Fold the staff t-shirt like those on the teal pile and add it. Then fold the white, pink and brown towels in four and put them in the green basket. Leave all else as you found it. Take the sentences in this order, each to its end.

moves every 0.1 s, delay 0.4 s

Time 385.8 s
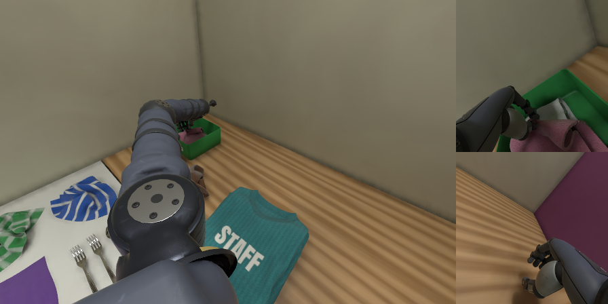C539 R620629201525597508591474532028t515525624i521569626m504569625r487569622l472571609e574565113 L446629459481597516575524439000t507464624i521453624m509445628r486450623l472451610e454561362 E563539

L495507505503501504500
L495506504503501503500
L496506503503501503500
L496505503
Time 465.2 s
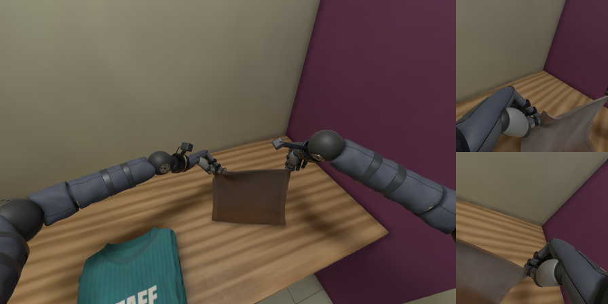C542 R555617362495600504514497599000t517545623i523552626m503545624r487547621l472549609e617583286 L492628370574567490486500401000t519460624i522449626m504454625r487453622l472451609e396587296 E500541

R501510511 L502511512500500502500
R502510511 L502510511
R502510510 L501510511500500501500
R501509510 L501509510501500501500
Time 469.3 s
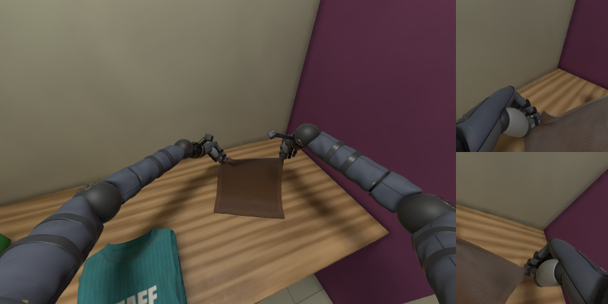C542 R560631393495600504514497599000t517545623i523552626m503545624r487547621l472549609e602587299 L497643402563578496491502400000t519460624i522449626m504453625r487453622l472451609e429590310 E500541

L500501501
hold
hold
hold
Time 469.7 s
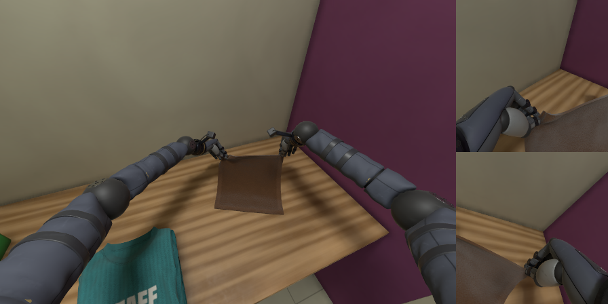C542 R560631397495600504514497599000t517545623i523552626m503545624r487547621l472549609e600586300 L498643405561579497492503400000t519460624i522449626m504453625r487453622l472451609e433590311 E500541

hold
hold
hold
hold
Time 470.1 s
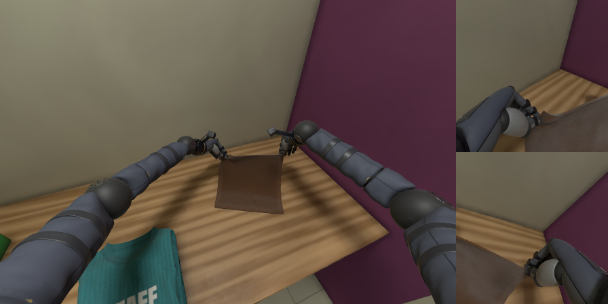C542 R560631397495600504514496599000t517545623i523552626m503545624r487547621l472549609e600586300 L497643405561579497492503400000t519460624i522449626m504453625r487453622l472451609e433590311 E500541

hold
R500504499501500500500 L499504499501501500500
R500507498502500500500 L499508498501503500500
R499510496502500499500 L499510497502503500500
R499510496503500499500 L499510497502504500500
R500510495503500500500 L499510496502504499500
R500511494503501500500 L499510495503505499500
R500511494504501499500 L498508495504506500500
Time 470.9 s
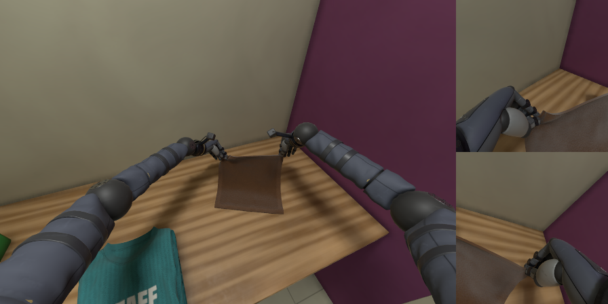C542 R560633396496600506514495599000t517545623i523552626m503545624r487547621l472549609e601588299 L497645405561579497489504401000t519460624i522449626m504453625r487453622l472451609e434592311 E500541

R498511493504500499500 L498507493504506500500
R499510492505500499500 L498506491504507499500
R498509490505500500500 L498506489504507499500
R498508488506500500500 L498506487504508499500
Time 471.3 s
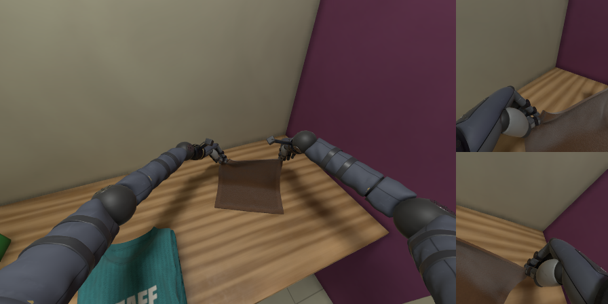C542 R560637394496599511515490598000t517545623i523552626m503545624r487547621l472549609e602591296 L497649403562579496483508402000t519460624i522449626m504454625r487453622l472451609e436595309 E500541

R498508486506500499500 L498505485505508499500e488507494
R498508485506500499500 L498505485505509499500e489507492
R498508484506501499500e509506487 L498505486506509500500
R497509484506501499500 L499506486507509500500
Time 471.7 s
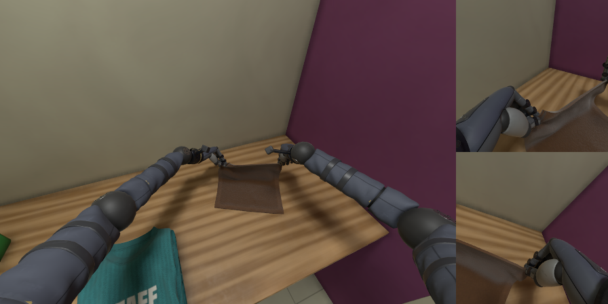C542 R559641391497598518514483597000t517545624i523552626m503545624r487547621l472549609e605595292 L496652399562578494473514405000t519460624i522449626m504454625r487453622l472451609e433599306 E500541

R498509484507500499500 L498505487508509501500
R498510483507500500500 L498505487508510502500
R498510484507500500500 L498505487509510502500
R498510484506500499500 L498505487509510501500
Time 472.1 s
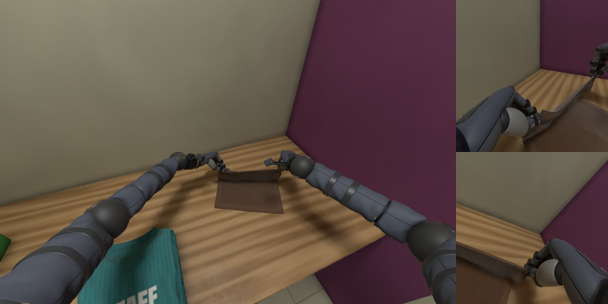C542 R559645385499596527515474595000t517545624i523552626m503545624r487547621l472549609e609598286 L495654393561579493461522411000t519460624i522449626m504454625r487453622l472451609e429603303 E500541

R498510484506501499500 L498505487509510501500
R498511484507501499500 L498505488509510501500
R497511484507500499500 L498506488509510501500
R498511485506500499500 L498507488509509502500
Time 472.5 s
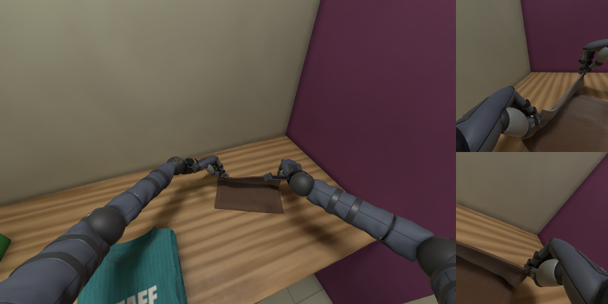C542 R558648379500594535515465593000t517545624i523552626m503545624r487547621l472549609e610602281 L495656388559581494450531419000t519460624i522449626m504454625r487453622l472451609e427605301 E500541

R498512485506500499500 L498506488509509502500
R498512486507500499500e500508488 L498506488508510501500
R498512486506500499500 L499506488507509500500
R499512487506501499500 L499507489506509500500
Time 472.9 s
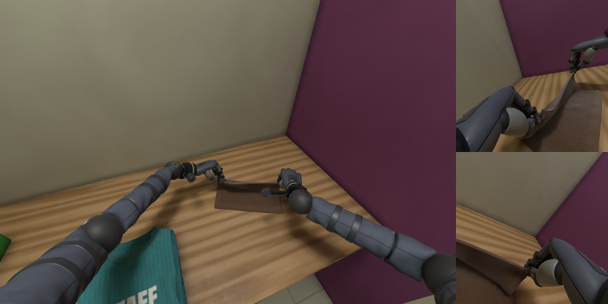C542 R557653372501589545515455588000t517545624i523552626m503545624r487547621l472549609e611607273 L494658382556583497437541434000t519460624i522449626m504454625r487453622l472451609e426609297 E500541

R498512487506501499500 L498508488506509500500
R498511488505500499500 L498507489506508500500
R499511489505500500500 L498507490506508500500
R499511490505500500500 L498507491505507500500
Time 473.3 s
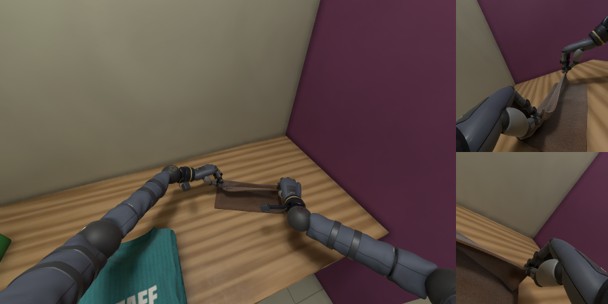C542 R556657366503585553514447584000t517545624i523552626m503545624r487547621l472549609e611611268 L493661377555584500429547448000t519460624i522449626m504454625r487453622l472451609e426611296 E500541

R499511491504501499500 L499507491505507500500
R499510491504501499500 L498507491504507500500
R499509492504500499500 L499506492504506500500
R498509492503500500500 L499506492504505500500
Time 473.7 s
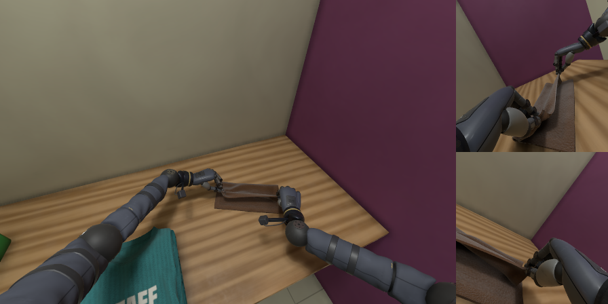C542 R555662361504580559514441579000t517545624i523552626m503545624r487547621l472549609e610615263 L492664373555583501423551461000t519460624i522449626m504454625r487453622l472451609e426612295 E500541

R498508493503500500500 L499505493504505500500
R499508493503500500500 L499505494503505500500
R500507495503500499500 L499504495503504500500
R500504497 L499502497502503500500
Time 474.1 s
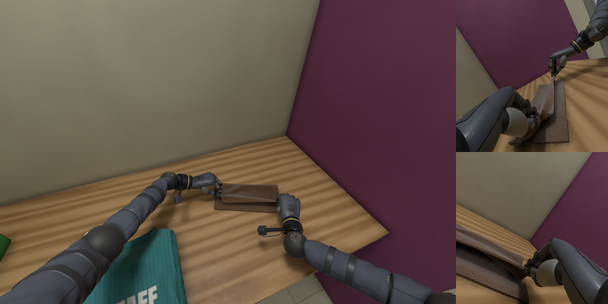C542 R555665358505577563514437576000t517545624i523552626m503545624r487547621l472549609e609617261 L492666370555583501420553471000t519460624i522449626m504454625r487453622l472451609e427613294 E500541

L499501499
hold
hold
R502496502499499501500 L502496501499499500500
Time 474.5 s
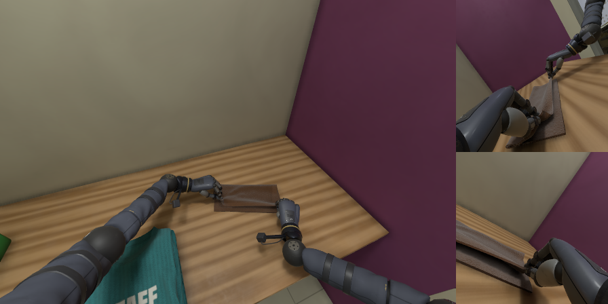C542 R554668356506574567514433573000t517545624i523552626m503545624r487547621l472549609e607619259 L491668367555583501419554479000t519460624i522449626m504455625r487453622l472451609e428613294 E500541

R503492504e508492505 L503492501499499501500
R504489505498498500500e509490506 L503490501499498501500e490498499
R504489505497498500500 L504490502499498501500
R505488505497498500500 L504489502499497501500
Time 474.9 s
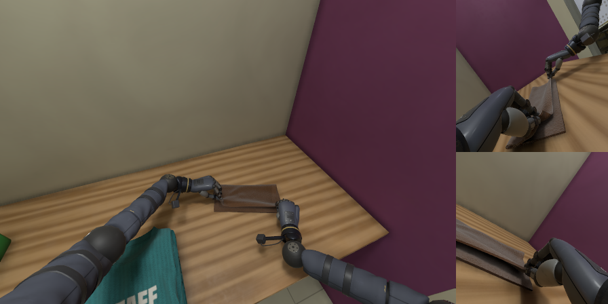C542 R555668355505575566513434573000t517545624i523552626m503545624r487547621l472549609e608618259 L492668367555583501419554479000t519460624i522449626m504455625r487453622l472451609e428613294 E500541

R505488504498497500500 L505489501499497501500
R505489503497497501500 L504490501498497502500
R504492503497497501500 L503492501498497502500
R504494502497497500500 L502495501499497501500
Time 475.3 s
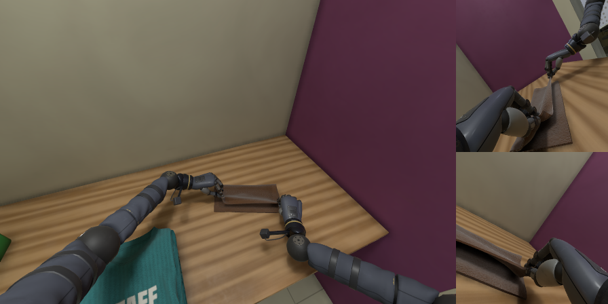C542 R556663358503577564512436576000t516545623i523552626m503545624r487547621l472549609e611614260 L493663368554584502418552476000t519460624i522449626m504454625r487453622l472451609e424613293 E500541

R502497501497497500500 L501499500
R501500499500498500500 L500502498501501499500
R501504497503499500500 L501504496501502498500
R502507495504499500500 L501506494501503497500
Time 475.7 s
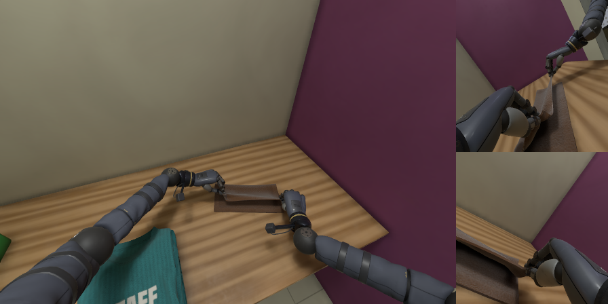C542 R558660359500580560509440579000t516545623i523552626m503545624r487547621l472549609e615610261 L495660368552586502419550471000t519460624i522449626m504454625r487453622l472451609e421612293 E500541

R502509494504499500500 L501508493502503497500
R502512493504500500500 L501510492502503498500
R501513493504500500500 L500512491501502498500
R501513492503500500500 L500512491501502498500
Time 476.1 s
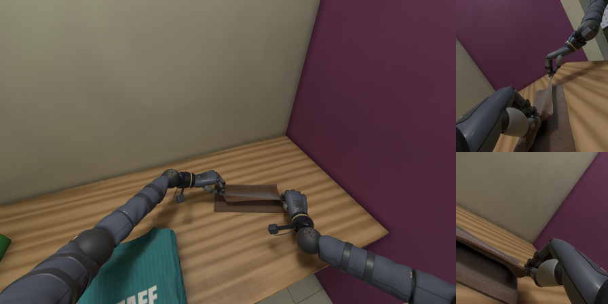C542 R559660358498578562507438578000t516545623i523552626m503545624r487547621l472549609e616610260 L495661367554584502419552473000t519460624i522449626m504454625r487453622l472451609e422613292 E500541

R501513492503500500500 L500512491501502499500
R501513493 L500511493501502499500
R500511494502499500500 L499510494501502499500
R500506496
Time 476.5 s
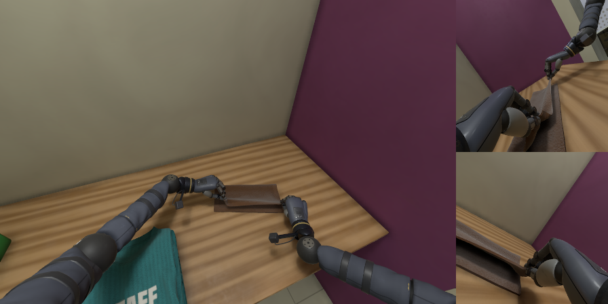C542 R559665355498575566507434575000t516545623i523552626m503545624r487547621l472549609e615612257 L495665364557582502420555476000t519460624i522449626m504454625r487453622l472451609e423615290 E500541

R500503498 L500503498
hold
hold
hold
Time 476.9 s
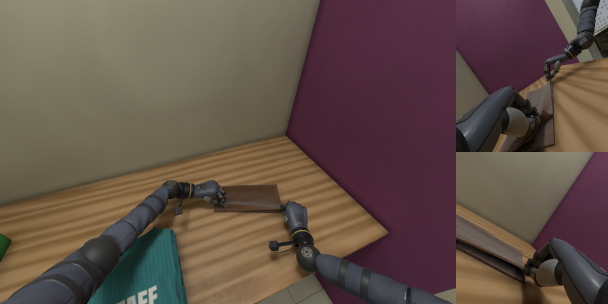C542 R559670352498573568506432573000t516545624i523552626m503545624r487547621l472549609e613615255 L495669361558582501420557479000t519460624i522449626m504455625r487453622l472451609e425617289 E500541

Rt504532482i496477489m502494496r500502500l500502500 Lt501467482i497522489m501507495r500498500l500498500
Rt501514493i498491496m500504499r500509501l499505500 Lt499484492i498506497m500497498r500492500l499495500
R501500501t499492500i500508500m500515501r499515501l499515500 Lt497504499i499492499m500486500r500485500l499485501
Rt498483501i499512500m499518501r500518501l499518500 Lt496512501i500486501m501482502r500484500l500483501
R500500500t498481501i498517500m499519501r500511499l501512500 L500500501t496514501i500486499m502484501l501488500
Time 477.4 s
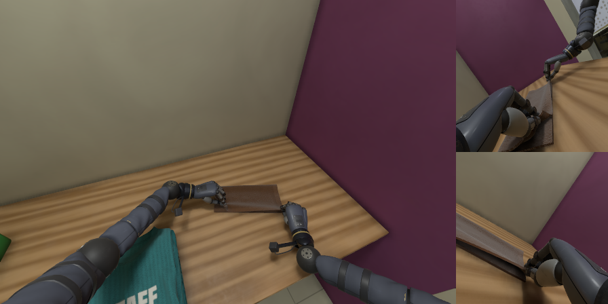C542 R559670352498573568506432573000t516545624i523552626m503545624r487547621l472549609e613615255 L495669361558582501420557479000t519460624i522449626m504455625r487453622l472451609e425618289 E500541

Rt499486501i498509498m500511500r501505499l501506500 Li500492499m501490500r501494500l501494499
Rt500496500i499502499m500503500 L500500500t500504501i500499499m500497500
Lr500499500
Rt500502500 Lt501499500m500501500
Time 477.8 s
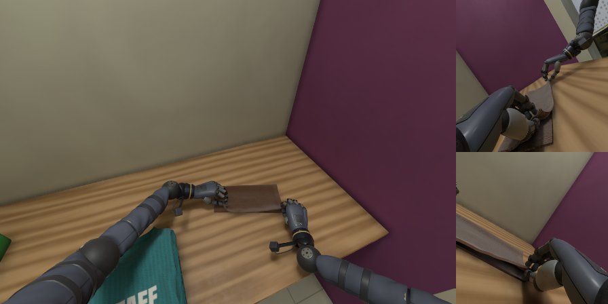C542 R560670353498573568506432573010t515535624i522561626m504560625r487563622l471565610e613615255 L495669361558582501420557479012t516466624i521438626m503440625r487438622l472436610e425618289 E500541

R500500500m500499500 L500500500
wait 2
R500500500 L500500500
R500499500
Re501498503 L500500500
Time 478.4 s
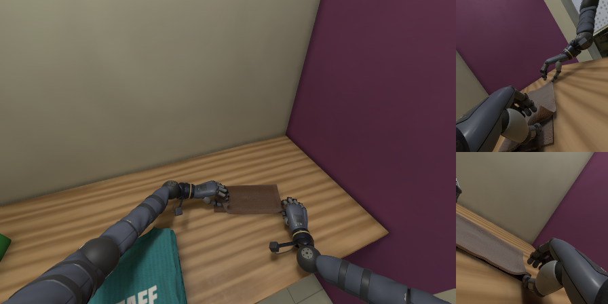C542 R559669353498573568506432573022t515528624i521566625m504566625r488566621l472568610e613615255 L495669361558582501420557479022t515472624i521434625m504435625r487434622l472432609e425617289 E500541

hold
L500500500
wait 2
R502500493 L495500499
R504500487 L489500499
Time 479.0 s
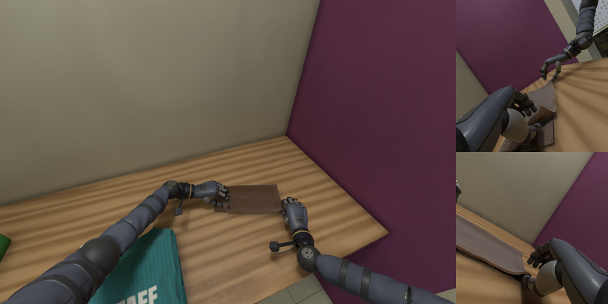C542 R559669353498573568506432573022t515528624i521566625m504566625r488566621l472568610e614614255 L495669361558582501420557479022t515472624i521434625m504435625r487434622l472432609e425617289 E500541

R506499484 L486500498
R506497484499501500500 L485500498
R506496485497501499500 L485499499
R506494486496501499500 L485498500e489497499
R507490487495501500500 L486496500500501502500e487495500
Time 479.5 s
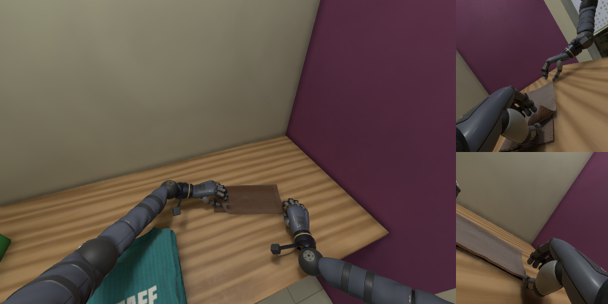C542 R560669349498573568506432573022t515528624i521566625m504566625r488566621l472568610e616613253 L492669361558582501420557479022t515472624i521434625m504435625r487434622l472432609e422617288 E500541

R508487487494501500500 L487494500501501504500e487494501
R509485488494501499500 L487492501501502505500
R509483489494501499500 L487489501501502505500
R509482490493501500500 L490487501501502505500
